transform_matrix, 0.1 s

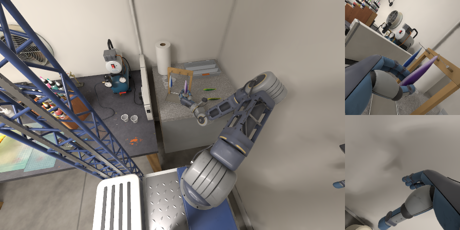R 603 41 307, 0 0 -100, 100 0 0, 81, tips 13 -10 103, 18 89 104, 3 90 105, -11 90 102. L 274 654 135, 23 97 4, 97 -23 3, 17, tips 12 -25 104, 20 -54 105, 5 -54 105, -9 -33 50. Camera 76 72 743, 11 57 -82, 98 -19 0
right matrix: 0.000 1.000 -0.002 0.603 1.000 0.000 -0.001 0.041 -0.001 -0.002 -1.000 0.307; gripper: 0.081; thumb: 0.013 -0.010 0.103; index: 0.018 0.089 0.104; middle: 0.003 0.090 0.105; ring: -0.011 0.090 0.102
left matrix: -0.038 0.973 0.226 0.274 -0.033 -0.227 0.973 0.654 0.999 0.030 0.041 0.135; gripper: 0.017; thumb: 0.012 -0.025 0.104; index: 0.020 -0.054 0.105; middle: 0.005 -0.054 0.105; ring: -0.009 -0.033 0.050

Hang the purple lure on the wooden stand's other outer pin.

left matrix: -0.039 0.973 0.226 0.275 -0.034 -0.227 0.973 0.659 0.999 0.030 0.041 0.134; gripper: 0.002; thumb: 0.012 -0.031 0.103; index: 0.019 -0.051 0.105; middle: 0.005 -0.050 0.103; ring: -0.009 -0.033 0.051
